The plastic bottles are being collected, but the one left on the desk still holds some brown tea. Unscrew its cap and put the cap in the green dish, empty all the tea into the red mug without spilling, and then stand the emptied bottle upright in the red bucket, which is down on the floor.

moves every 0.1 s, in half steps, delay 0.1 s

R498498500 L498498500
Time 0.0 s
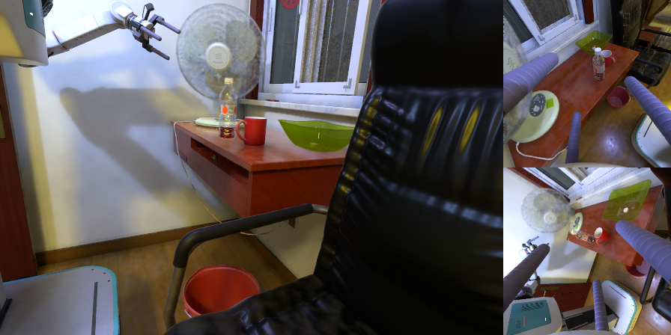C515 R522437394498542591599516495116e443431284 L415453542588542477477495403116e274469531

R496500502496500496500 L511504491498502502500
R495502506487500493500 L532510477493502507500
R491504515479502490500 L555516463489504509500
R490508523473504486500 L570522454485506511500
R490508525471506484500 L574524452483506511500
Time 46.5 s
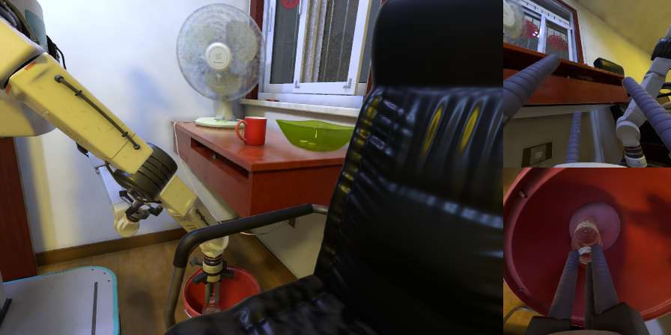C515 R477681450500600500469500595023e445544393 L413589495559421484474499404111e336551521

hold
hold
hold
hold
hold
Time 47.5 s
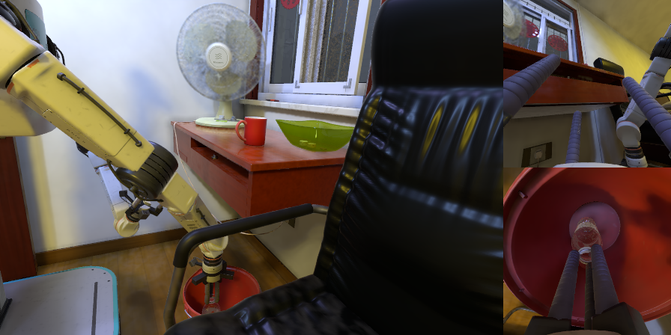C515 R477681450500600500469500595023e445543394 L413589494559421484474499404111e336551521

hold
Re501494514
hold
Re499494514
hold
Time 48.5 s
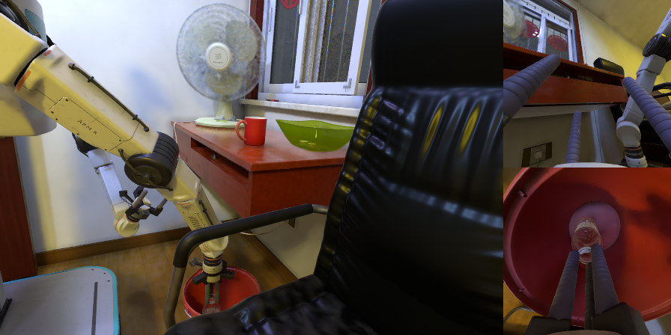C515 R477681450500600500469500595023e446538400 L413589495559421484474499404111e336551521

R498506498
R498508498
R500506498
R498506498e471520510
R498506500e461524513
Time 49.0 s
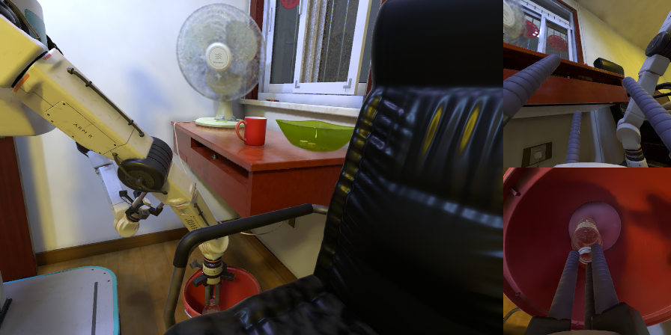C515 R477684450500600500469500595023e442542401 L413589495559421485474499404111e336551521

R498506498e457526510
R498496498500500500533
hold
hold
hold
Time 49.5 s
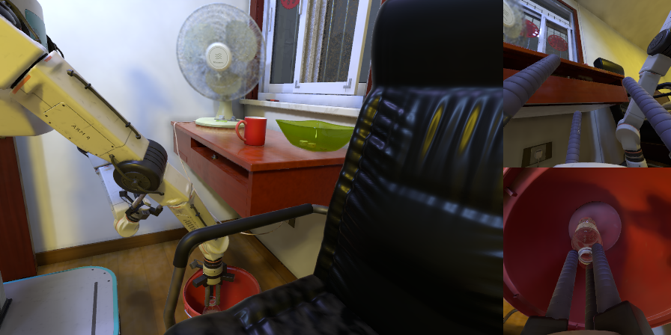C515 R476684450500600500469500595037e438543402 L414589495559421485474499404111e336551521

hold
hold
hold
R500494500
R500486500
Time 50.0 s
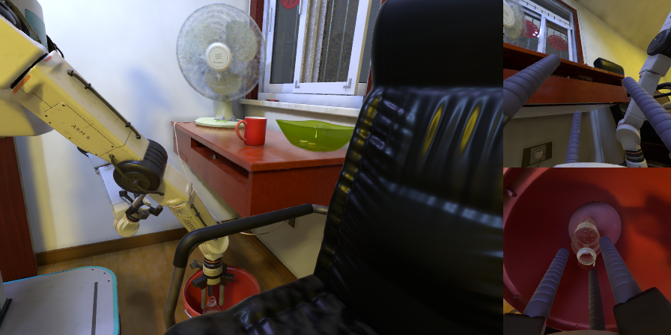C515 R477684450500600500469500595056e438543402 L413589495559421484474499404111e336551521

R498474498
R498468498500500498500
R496464498500500496500
R492458501499500492500
R494454499499500490500
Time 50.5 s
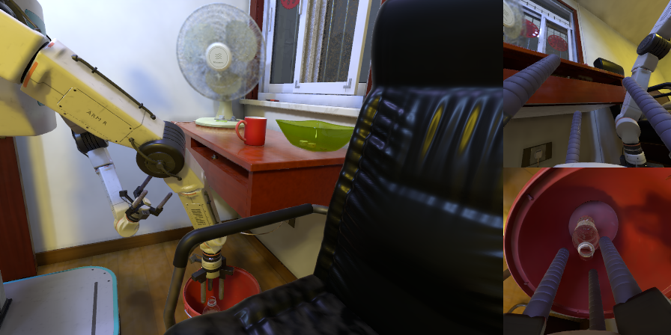C515 R476677451503600500469501595056e451532402 L413589495559421484474499404111e336551521

R492454499499500488500e521432538
R490458499499500486500e504436552
R486462499497500484500
R486464497497502484500
R488462499499502484500e484456544
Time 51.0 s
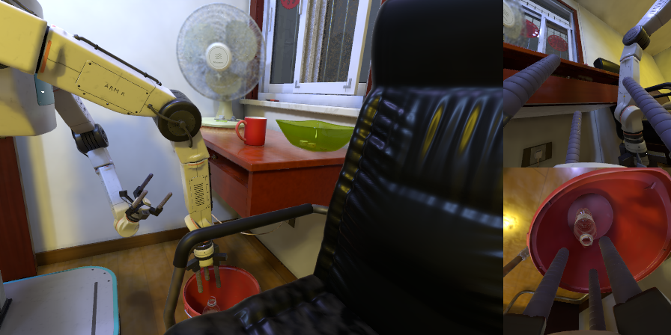C515 R474666451516599499469506595056e456513414 L413589495559421485474499404111e336551521

R480458500499500482500e487460535
R470454500496500480500
R464452501497502482500e479458536
R458454503499502488500e499468512
R456462504499500492500e510476497
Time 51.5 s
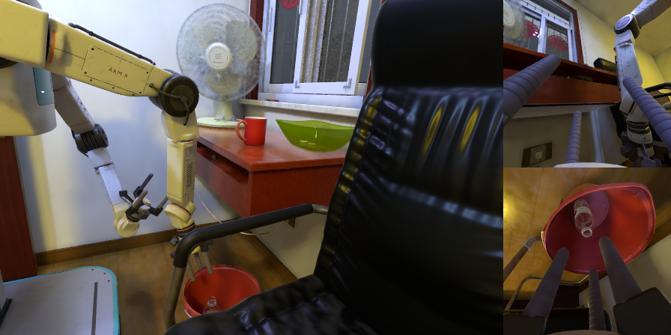C515 R466654451532595497471513595056e450500425 L413589495559421485474499404111e336551521

R474478500e508490495
hold
R498498500
hold
hold
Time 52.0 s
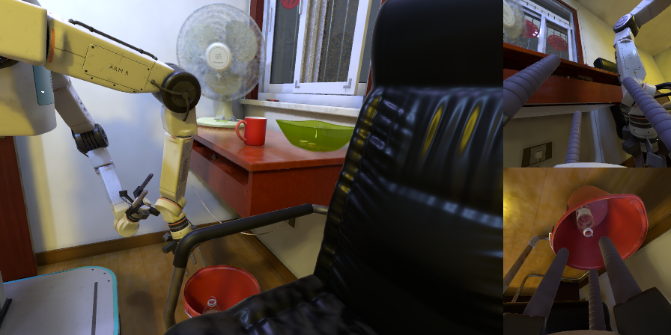C515 R462650452534594497471514595056e452496425 L413589495559421485474499404111e336551521

hold
hold
hold
hold
hold
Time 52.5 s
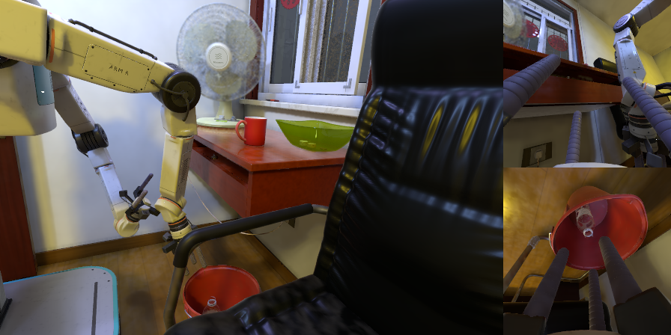C515 R462650452534594497471514595056e452496425 L413589495559421485474499404111e336551521

hold
hold
hold
hold
hold
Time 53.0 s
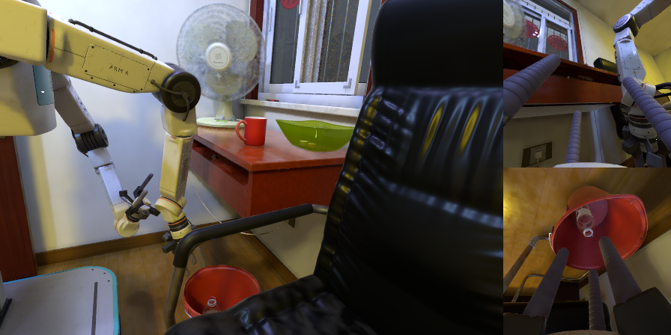C515 R462650452534594497471514595056e452496425 L413589495559421485474499404111e336551521

hold
hold
hold
hold
hold
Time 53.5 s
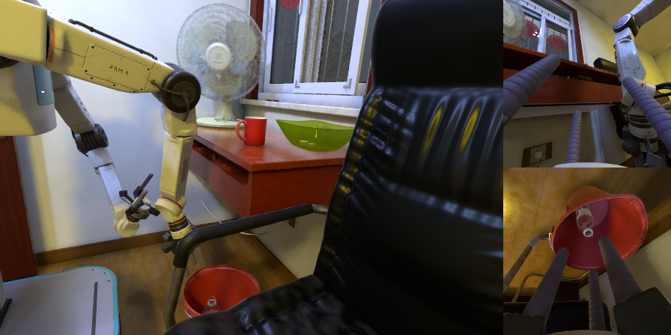C515 R462650452534594497471514595056e452496425 L413589495559421485474499404111e336551521

done
